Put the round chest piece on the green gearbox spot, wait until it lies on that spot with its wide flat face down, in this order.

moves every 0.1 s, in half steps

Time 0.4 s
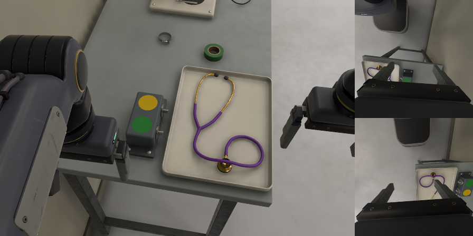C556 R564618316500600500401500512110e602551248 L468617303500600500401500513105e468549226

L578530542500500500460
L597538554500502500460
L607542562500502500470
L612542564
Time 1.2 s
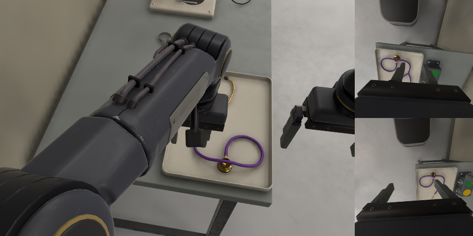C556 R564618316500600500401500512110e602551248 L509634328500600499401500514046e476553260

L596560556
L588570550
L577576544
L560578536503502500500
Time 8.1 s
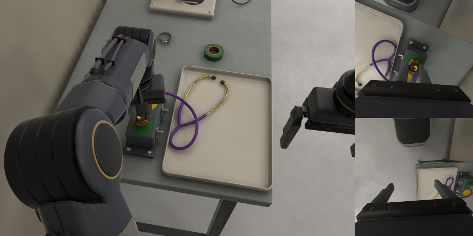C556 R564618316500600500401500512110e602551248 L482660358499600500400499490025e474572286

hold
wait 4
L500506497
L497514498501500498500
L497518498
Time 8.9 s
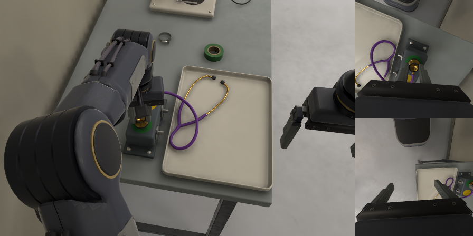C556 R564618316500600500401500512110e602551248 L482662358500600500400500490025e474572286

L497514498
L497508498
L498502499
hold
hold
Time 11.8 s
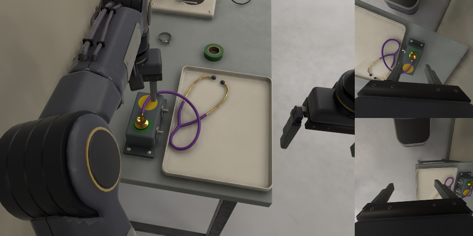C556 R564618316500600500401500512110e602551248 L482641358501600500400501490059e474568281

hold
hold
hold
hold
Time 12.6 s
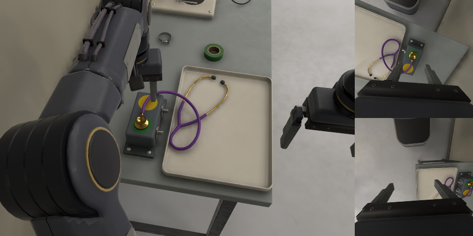C556 R564618316500600500401500512110e602551248 L482641358501600500400501490059e474568281

hold
hold
hold
hold
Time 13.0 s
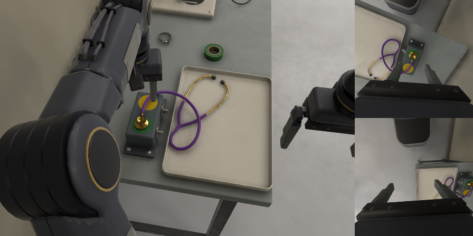C556 R564618316500600500401500512110e602551248 L482641358501600500400501490059e474568281

done
